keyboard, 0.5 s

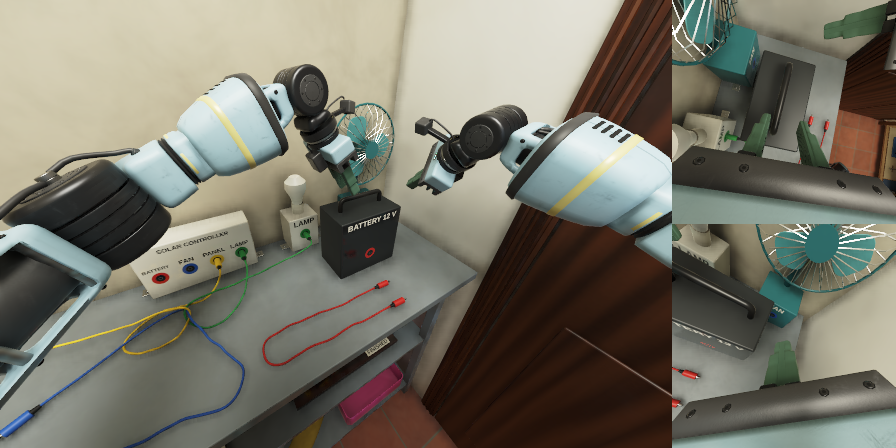R 190 216 518, -28 69 67, 42 -54 73, 0. L 26 202 470, 40 88 24, 54 -1 -84, 38. Base. Camera 1292, 0 55 84, 100 0 0

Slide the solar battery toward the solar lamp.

R> a5 f91 w17 i13 q21 j1 L> a1 f3 w6 i1 e1
